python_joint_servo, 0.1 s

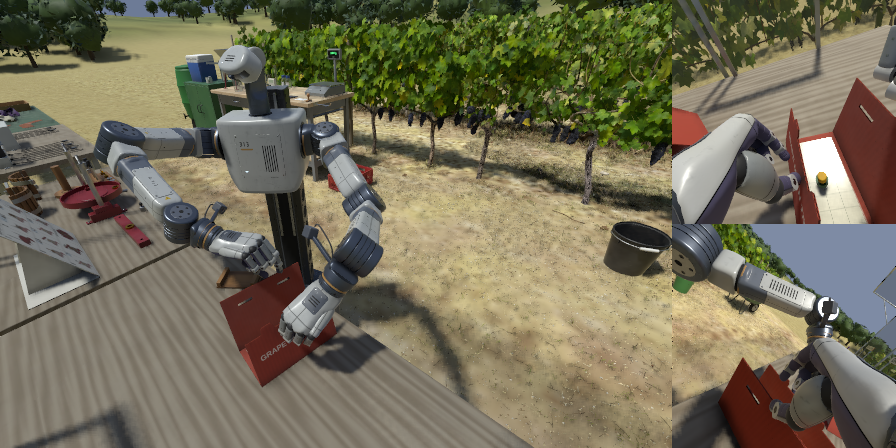R joints 109 11 -125 76 21 25 86, 603 139 154, 8 48 -87, 15 86 48, 14, tips 13 27 124, 15 69 125, 7 44 74, -10 40 66, -21 39 60. L joints 68 25 -34 47 78 -81 -21, 716 207 96, -21 -33 -92, -81 58 -2, 9, tips 18 -29 125, 15 -63 126, 6 -44 74, -10 -40 66, -21 -39 60. Torso joints 595. Base. Camera 1127 349 612, -84 -8 -53, -7 100 -5
right.servo_j([1.898, 0.191, -2.181, 1.322, 0.369, 0.430, 1.497])
right.gripper.move(0.014)
right.move_thumb(0.013, 0.027, 0.124)
right.move_index(0.015, 0.069, 0.125)
right.move_middle(0.007, 0.044, 0.074)
right.move_ring(-0.010, 0.040, 0.066)
right.move_little(-0.021, 0.039, 0.060)
left.servo_j([1.194, 0.428, -0.588, 0.814, 1.359, -1.410, -0.365])
left.gripper.move(0.009)
left.move_thumb(0.018, -0.029, 0.125)
left.move_index(0.015, -0.063, 0.126)
left.move_middle(0.006, -0.044, 0.074)
left.move_ring(-0.010, -0.040, 0.066)
left.move_little(-0.021, -0.039, 0.060)
torso.move(0.595)
base.move(0.000, 0.000, 0.000)

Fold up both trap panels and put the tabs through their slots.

right.servo_j([1.757, 0.211, -2.046, 1.241, 0.369, 0.445, 1.383])
right.gripper.move(0.015)
right.move_middle(0.006, 0.043, 0.073)
right.move_little(-0.021, 0.039, 0.059)
left.servo_j([1.202, 0.404, -0.571, 0.739, 1.398, -1.445, -0.368])
left.gripper.move(0.010)
left.move_thumb(0.017, -0.029, 0.125)
left.move_index(0.015, -0.063, 0.125)
left.move_middle(0.006, -0.043, 0.074)
